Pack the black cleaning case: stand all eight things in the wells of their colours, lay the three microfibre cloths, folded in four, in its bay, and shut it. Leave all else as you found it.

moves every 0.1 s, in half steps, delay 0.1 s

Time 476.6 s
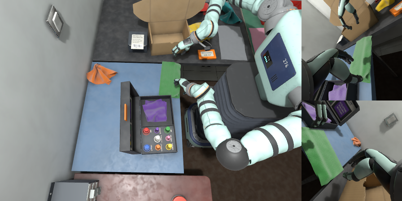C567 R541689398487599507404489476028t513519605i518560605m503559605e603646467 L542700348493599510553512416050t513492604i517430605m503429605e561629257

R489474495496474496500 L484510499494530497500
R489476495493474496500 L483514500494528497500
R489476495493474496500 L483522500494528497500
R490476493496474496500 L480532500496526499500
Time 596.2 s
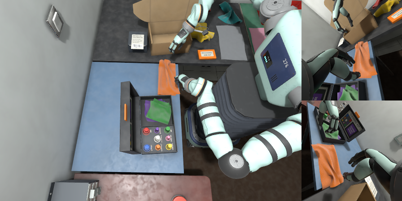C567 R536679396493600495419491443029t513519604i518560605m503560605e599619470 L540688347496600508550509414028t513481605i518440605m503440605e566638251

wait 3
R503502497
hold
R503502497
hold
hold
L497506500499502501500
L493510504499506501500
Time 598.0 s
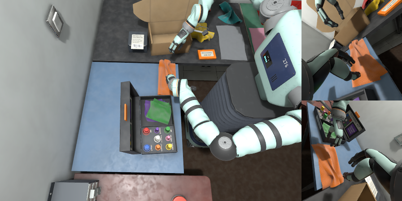C567 R536679395493600495418491443029t513519604i518560605m503560605e599619470 L528702354500600505526505404028t513481605i518440605m503440605e562641264

L485536507500510500500
L487534505500508500500
L490532502
L497528500500502503500
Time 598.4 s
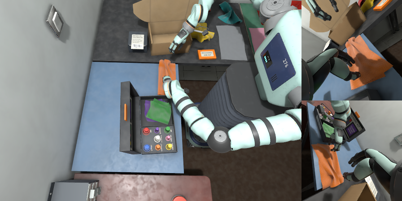C567 R536679395493600495418491443029t513519604i518560605m503560605e599619470 L524710356500600504518504402028t513481605i518440605m503440605e562647270

L500520500500502503500
L501516499
L501512499
L501506499
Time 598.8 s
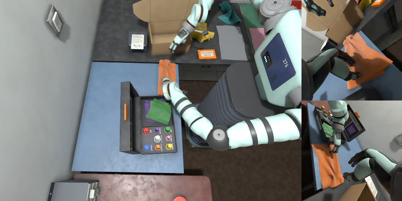C567 R536679395493600495418491443029t513519604i518560605m503560605e599619470 L523714356499600504517504402028t513481605i518440605m503440605e563650272

hold
hold
L504502498
L506502497
L508500497
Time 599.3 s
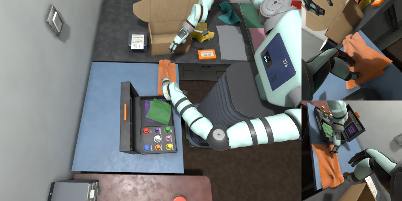C567 R536679395493600495418491443029t513519604i518560605m503560605e599619470 L524715356499600504517504402028t513481605i518440605m503440605e563651273

L511500500
L514500500
L517500500
L517502497e497490494
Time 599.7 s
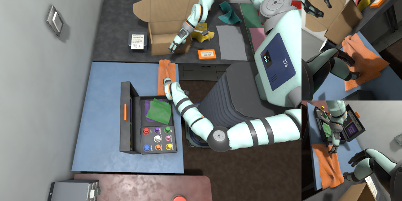C567 R536679395493600495419491443029t513519604i518560605m503560605e599619470 L526715357499600504518504402028t513481605i518440605m503440605e563651271

L517502497
L516500498
L514502500
L508502500
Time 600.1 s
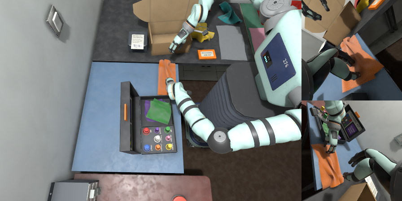C567 R536679395493600495418491443029t513519604i518560605m503560605e599619470 L529715356499600504518504402028t513481605i518440605m503440605e563649270

L507500498
hold
hold
hold
L501498499
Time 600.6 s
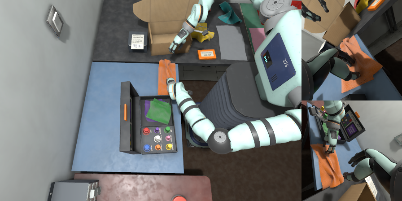C567 R536679395493600495419491443029t513519604i518560605m503560605e599619470 L530715356499600504517504402028t513481605i518440605m503440605e563649269

L503492497
L504486496
L504482496
L503484497
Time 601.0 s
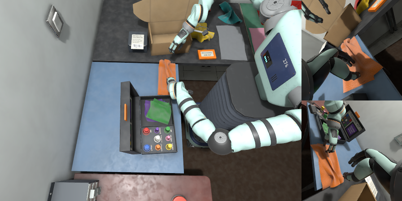C567 R536679395493600495419491443029t513519604i518560605m503560605e599619470 L530713356499600504517504402028t513481605i518440605m503440605e563648269

L503492497
L504496498
hold
hold
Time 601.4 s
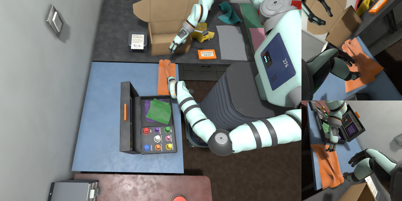C567 R536679395493600495418491443029t513519604i518560605m503560605e599619470 L530710356499600504517504402028t513481605i518440605m503440605e562646268

hold
L503502497t500505500i500495500m500494500
L504500493t500511500i500489500m500489500
L507498487500502500500
L507498481
L509496479500502500500
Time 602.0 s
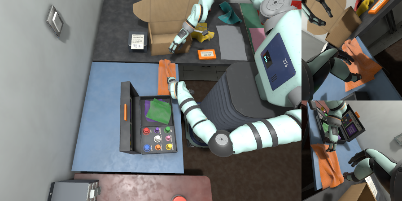C567 R536679395493600495419491443029t513519604i518560605m503560605e599619470 L531710355499600504517504402045t512489605i518432605m503432605e563646266

L511494477500504500500
L509496479
L507498481500502500500
L505498486
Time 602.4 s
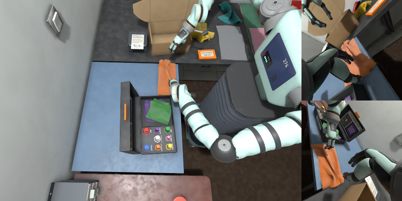C567 R536679395493600495419491443029t513519604i518560605m503560605e599619470 L533709350499600504515504401050t513492605i518430605m503430605e563645262

hold
L501500496
L503500497
hold
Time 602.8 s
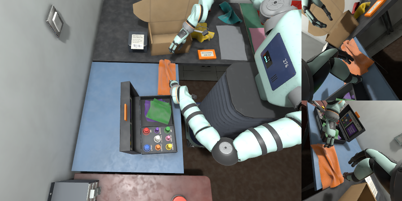C567 R536679395493600495418491443029t513519604i518560605m503560605e599619470 L533708349499600504514504401050t513492605i518430605m503430605e564645260

hold
L501502499500498500500
L501504499499494501500
L500506497500486503500
L499508499500480506500
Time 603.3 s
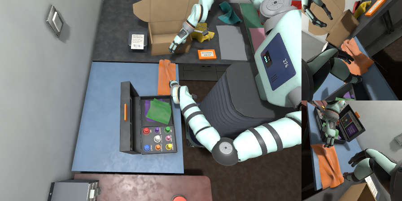C567 R536679395493600495419491443029t513519604i518560605m503560605e599619470 L533709348499600504517504401050t513492605i518430605m503430605e564645260

L499512499499474507500
L500514497497472506500
L500514497497476506500
L499514499500482506500
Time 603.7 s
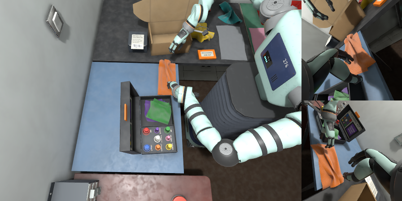C567 R536679395493600495419491443029t513519604i518560605m503560605e599619470 L532711348495600502534504406050t513492605i518430605m503430605e565647259

L497516497500490503500
L500516497
L500516497
L501514499
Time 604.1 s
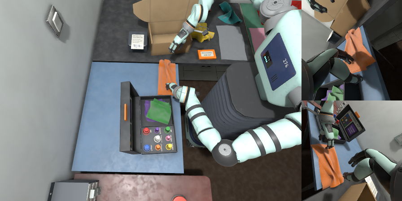C567 R536679395493600495418491443029t513519604i518560605m503560605e599619470 L531714348492600501542504410050t513492605i518430605m503430605e566650260

L501510499
L501506499
hold
hold
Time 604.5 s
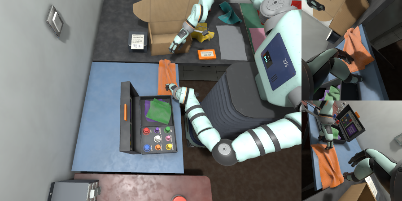C567 R536679395492600495419491443029t513519604i518560605m503560605e599619470 L531716348492600501542504409050t513492605i518430605m503430605e567652260

hold
L500504500t500495500i500505500m500505500
L499504501
L499504501i500505500m500505500
L500504503i500505500m500505500
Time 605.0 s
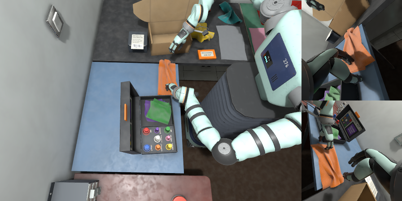C567 R536679395492600495418491443029t513519604i518560605m503560605e599619470 L531716348492600500542504409047t512492605i518433605m503433605e566651261

L499504504501500501500t500495500i500505500m500505500
L499504504i500505500m500505500
L499504504t501495500i500505500m500505500
L499504504t501495500i500505500m500505500
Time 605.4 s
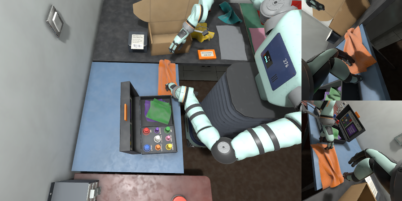C567 R536679395492600495419491443029t513519604i518560605m503560605e599619470 L530716349492600500542504410039t512490605i518439605m503439605e566652262

L499504504t501495500i500505500m500505500
L499504504t501494500i500505500m500505500
L500504503i500505500m500505500
L502504504t500494500i500505500m500505500
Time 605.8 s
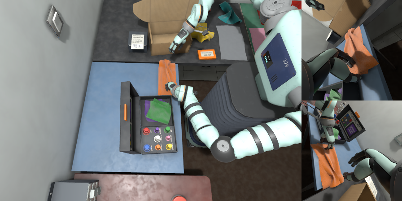C567 R536679395492600495419491443029t513519604i518560605m503560605e599619470 L530716351492600501542504409031t512488605i518444605m503445605e566652263

L500504506t500494500i500505500m500505500
L499504504t500493500i500505500m500506500
L500504503t501493500i500505500m500506500
L500504503t501492500i500505500m500506500
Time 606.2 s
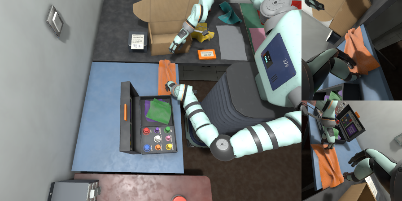C567 R536679395492600495418491443029t513519604i518560605m503560605e599619470 L529716352492600501542504409021t512484605i518450605m503451606e565652264

L499504504t501492500i500506500m500506500
L500506503t500492500i500506500m500506500
L501506501t500492499i500506499m500506499
Lt500491499i500506498m500506499
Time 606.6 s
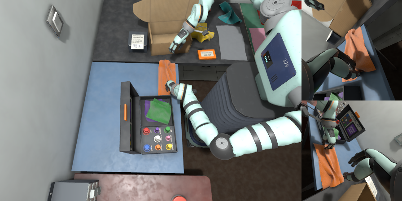C567 R536679395492600495418491443029t513519604i518560605m503560605e599619470 L529716353492600501542504409009t512478605i518456606m503457606e565652265

Lt501491499i500506498
Lt501491499i500504499
Lt501490498i499502499m500502499
Lt502481494i498509496m501505497
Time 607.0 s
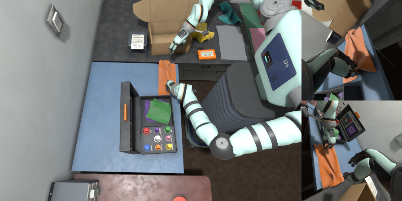C567 R536679395492600495418491443029t513519604i518560605m503560605e599619470 L529716353492600501542504409002t512475606i519459605m503462605e565652265

L501506499t504472489i497516493m501508496
Lt504471488i498516492m501507496
hold
hold
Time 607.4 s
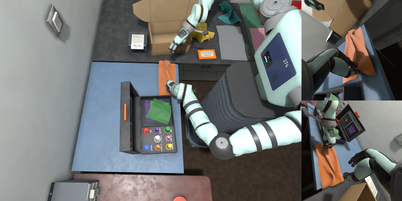C567 R536679395492600495418491443029t513519604i518560605m503560605e599619470 L529716353492600501542504409000t511472605i518461604m504466603e565652265

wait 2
L501504499
L501500499
L501494499501500499500
L501490499500500497500
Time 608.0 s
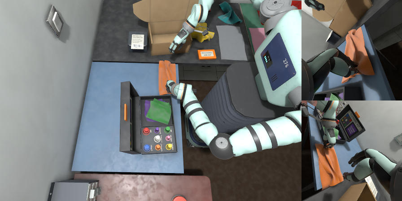C567 R536679395493600495418491443029t513519604i518560605m503560605e599619470 L529715353492600501542504410000t511469604i518460605m504467603e565652265

L501484501500500497500
L501480501501500496500
L500478503
L499474504500500497500
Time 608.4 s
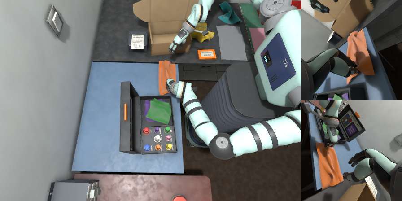C567 R536679395492600495419491443029t513519604i518560605m503560605e599619470 L529711353495600501543503410000t511469604i518460605m504467603e564649265

L497468506500498497500
L497464509500498497500e487468507
L499462510500498497500
L497462509500496497500
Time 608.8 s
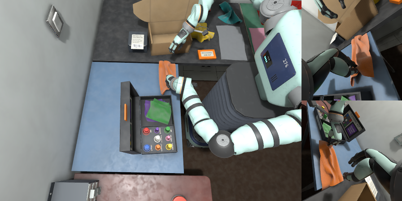C567 R536679395493600495418491443029t513519604i518560605m503560605e599619470 L528704355497600501544502410000t511469604i518460605m504467603e562644266

L497462509500496497500
L496462510500496497500
L497464509
L499472507499498499500
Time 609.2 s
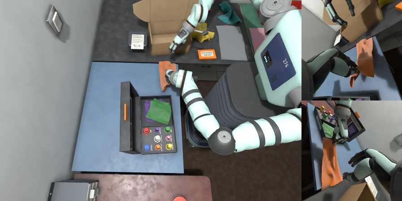C567 R536679395493600495418491443029t513519604i518560605m503560605e599619470 L527695358499600501546501411000t511469604i518460605m504467603e560638268

L499480504
L501490501
L501496499
hold
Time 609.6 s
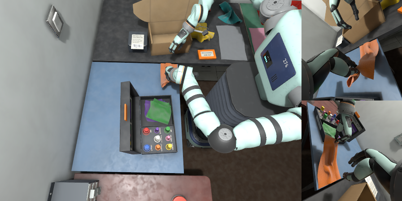C567 R536679395493600495418491443029t513519604i518560605m503560605e599619470 L526691359500600500547500412000t511469604i518460605m504467603e559635269

hold
L500496500
L499488504499498499500
L496478507
L492470509
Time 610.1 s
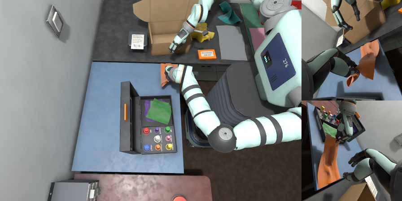C567 R536679395493600495419491443029t513519604i518560605m503560605e599619470 L526690360500600500548500412000t511469604i518460605m504467603e558634270

L489460512501498501500
L488454513
L486450514500498500500
L485452516
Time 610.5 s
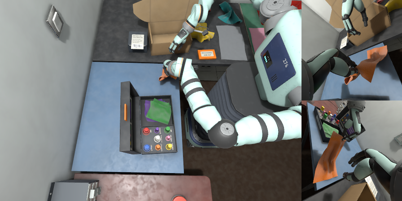C567 R536679395493600495418491443029t513519604i518560605m503560605e599619470 L523682362500600500548500413000t511469604i518460605m504467603e557629273

L482454513500496500500
L479456513
L473460513501494501500
L469466509501492501500
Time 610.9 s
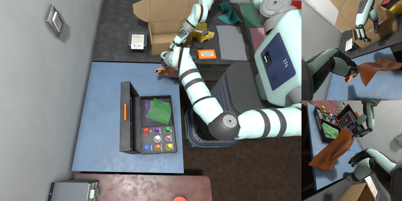C567 R536679395493600495418491443029t513519604i518560605m503560605e599619470 L518670366500600499550499414000t511469604i518460605m504467603e556622277

L466472506500492500500
L468482502500492500500
L474492495501494501500
L483502486501494501500
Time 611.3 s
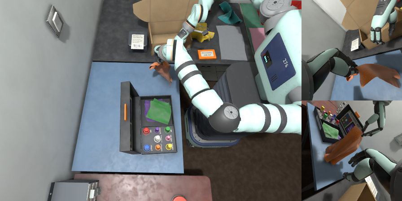C567 R536679395493600495418491443029t513519604i518560605m503560605e599619470 L510664368501600500555499417000t511469604i518460605m504467603e556619283

L491512478
L498520470
L502522469499502501500
L502520466
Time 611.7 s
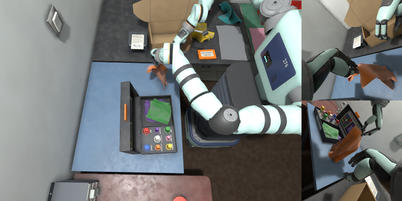C567 R536679395493600495419491443029t513519604i518560605m503560605e599619470 L507666364500600500558500418000t511469604i518460605m504467603e556621280

L505518466500504500500
L506518464
L506516467500502500500
L504514473500502500500
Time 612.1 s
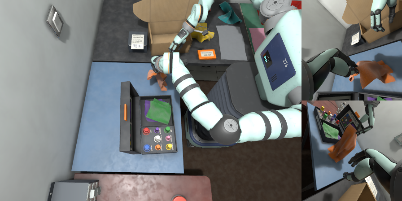C567 R536679395493600495419491443029t513519604i518560605m503560605e599619470 L508670357500600500556500417000t511469604i518460605m504467603e557624273

L502510480
L503506489
L503502494
hold
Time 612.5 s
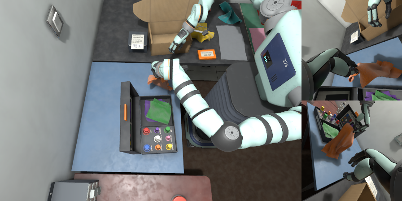C567 R536679395493600495418491443029t513519604i518560605m503560605e599619470 L508672352500600500555500417000t511469604i518460605m504467603e557625269

hold
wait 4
L503504494500502500500
L504508490501502501500e500498494
L504514484
